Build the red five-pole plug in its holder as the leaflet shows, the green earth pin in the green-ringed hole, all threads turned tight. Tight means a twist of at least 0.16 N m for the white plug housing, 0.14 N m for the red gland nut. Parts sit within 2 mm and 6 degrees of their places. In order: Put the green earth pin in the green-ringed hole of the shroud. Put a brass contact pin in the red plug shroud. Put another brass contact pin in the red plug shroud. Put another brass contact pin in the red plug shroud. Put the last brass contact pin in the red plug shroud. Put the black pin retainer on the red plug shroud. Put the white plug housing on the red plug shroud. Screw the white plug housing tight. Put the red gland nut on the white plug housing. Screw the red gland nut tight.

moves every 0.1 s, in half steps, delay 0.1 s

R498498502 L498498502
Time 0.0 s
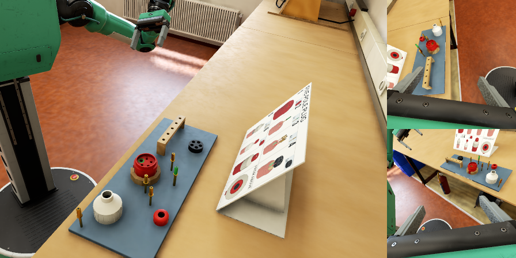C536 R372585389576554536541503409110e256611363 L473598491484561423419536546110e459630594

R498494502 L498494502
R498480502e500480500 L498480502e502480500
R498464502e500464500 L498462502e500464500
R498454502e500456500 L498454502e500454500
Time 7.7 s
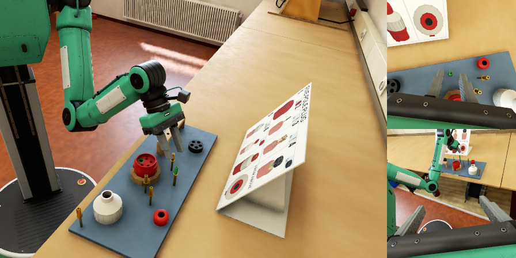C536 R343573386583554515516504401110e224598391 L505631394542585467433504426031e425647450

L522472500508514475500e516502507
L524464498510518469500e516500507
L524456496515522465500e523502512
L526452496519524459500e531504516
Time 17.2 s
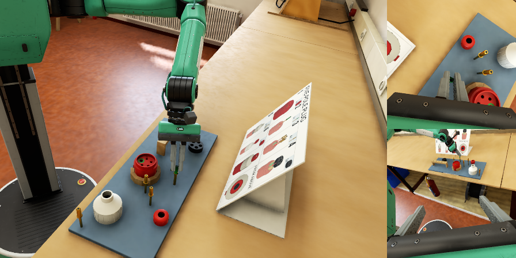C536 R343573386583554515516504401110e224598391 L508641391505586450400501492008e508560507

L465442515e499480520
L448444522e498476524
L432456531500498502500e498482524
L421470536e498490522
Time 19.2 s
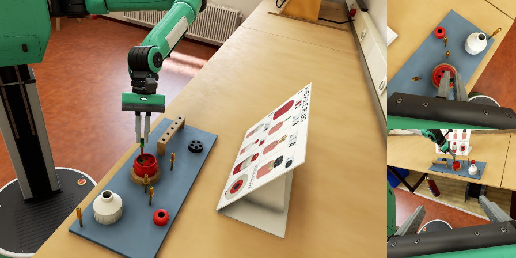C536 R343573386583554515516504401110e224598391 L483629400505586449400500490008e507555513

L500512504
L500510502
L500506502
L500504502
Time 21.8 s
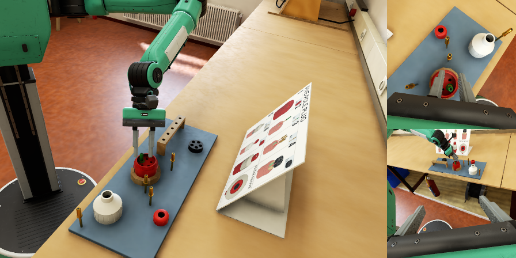C536 R343573386583554515516503401110e224598391 L485636393507586450401500486027e507557504

L510494467500492500500
L508496478500496498500
hold
L500498500
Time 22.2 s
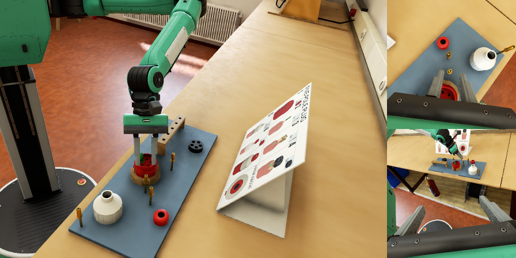C536 R343573386583554515516504401110e224598391 L487636386510586451402500481030e506556498

L500498502
hold
hold
hold
L500504500500498500497
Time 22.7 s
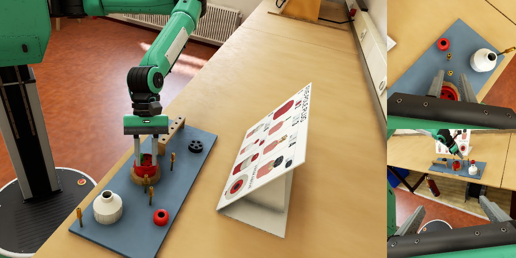C536 R343573386583554515516504401110e224598391 L488636386510586450402501481030e506556498

L500510498
L500520494
L503526490500500500497
L503528488
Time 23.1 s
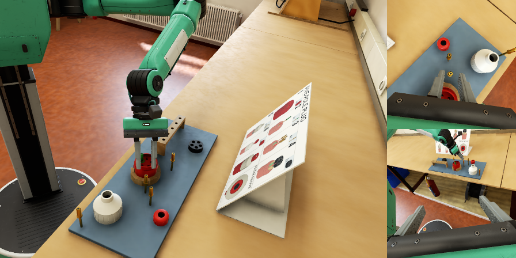C536 R343573386583554515516503401110e224598391 L488639385510586451402501481024e506558495

L503524488
L501516492
L500508496
hold
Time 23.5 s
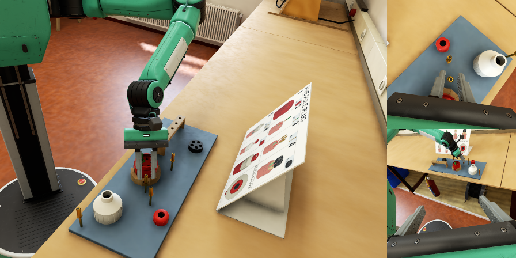C536 R343573386583554515516504401110e224598391 L488644382510586451402501480024e506560492

hold
L500498502498500502476
hold
L500498504500500500500
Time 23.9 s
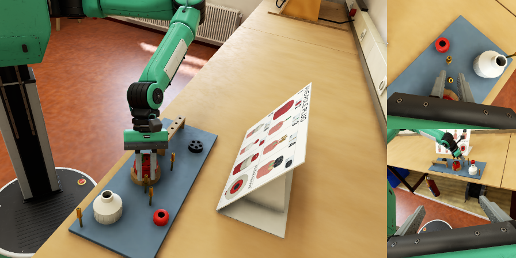C536 R343573386583554515516503401110e224598391 L488644382510586450402500480009e506560492

hold
L500498502
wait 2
L500492502
L500484504e498488498
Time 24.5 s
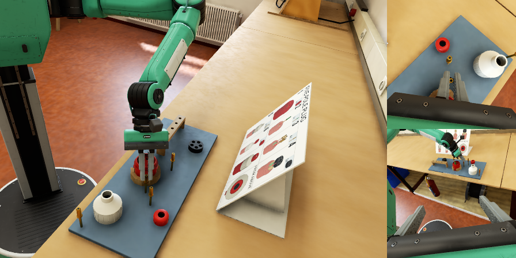C536 R343573386583554515516504401110e224598391 L489644382510586450402500480008e506560492

L498468506
L493454512
L493438520
L490430527500498500500
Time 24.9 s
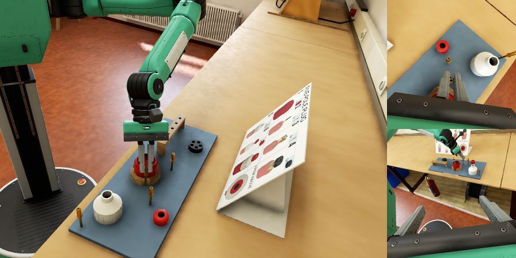C536 R343573386583554515516504401110e224598391 L488636383510586450402500480008e506557494

L483436543500496500500e501474538
L476450554500496500500e501478544
L476466556500496500500
L478482553500496500500
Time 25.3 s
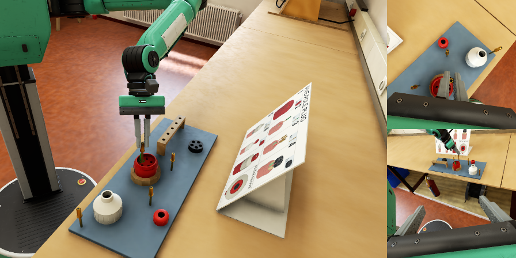C536 R343573386583554515516504401110e224598391 L484624393511586450403500478008e506552504

L485492539500496500500
L490498525
L495498514
hold
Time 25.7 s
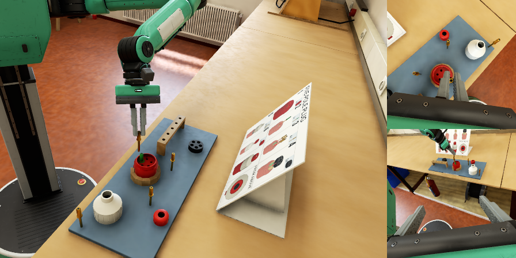C536 R343573386583554515516504401110e224598391 L481622400512586451403500476008e507553512

hold
L502500496
L509502491
L513506485
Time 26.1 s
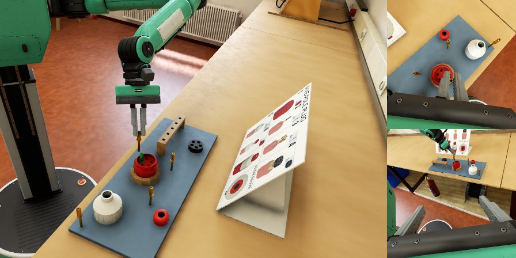C536 R343573386583554515516503401110e224598391 L482623399512586451403500476008e507553511

L515510483
L511516487
L507522492e499500482
L502526498
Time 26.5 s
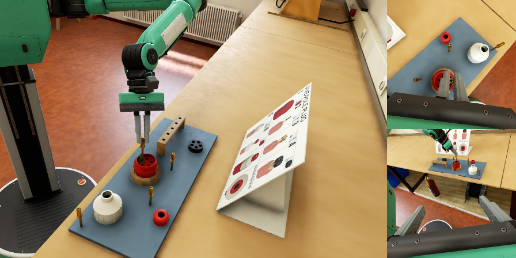C536 R343573386583554515516504401110e224598391 L484627396512586451403500476008e507553508

L500526502
L500524504
L500516502
L500510502
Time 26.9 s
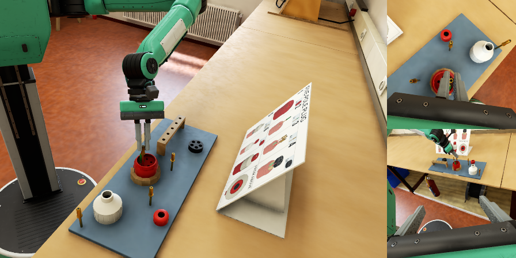C536 R343573386583554515516504401110e224598391 L484632396512586451403500476008e507555507

L500506502
L500502502
hold
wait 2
L500502504
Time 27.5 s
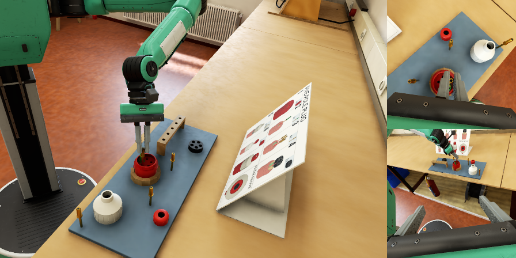C536 R343573386583554515516504401110e224598391 L484633396512586451403500476008e507556506

L500508502
L500518502
L500526502
L500528502
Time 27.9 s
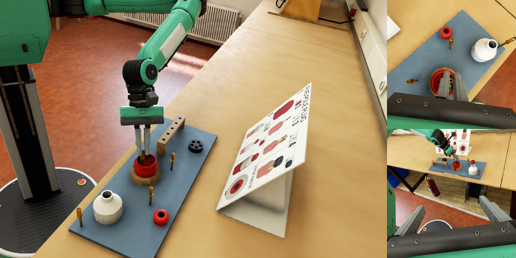C536 R343573386583554515516503401110e224598391 L484636396512586451403500476008e507557506

L500526502
L500520502
L500512502500498500510
L500504504500498500505
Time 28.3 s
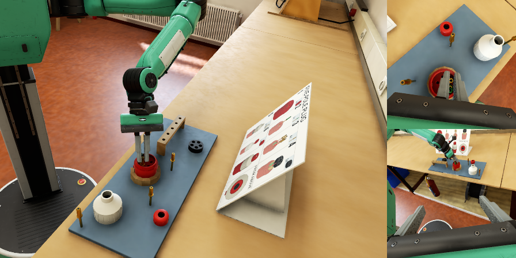C536 R343573386583554515516503401110e224598391 L484642396512586451403500476008e508559504

hold
hold
hold
L498494502e498490494
L500486500
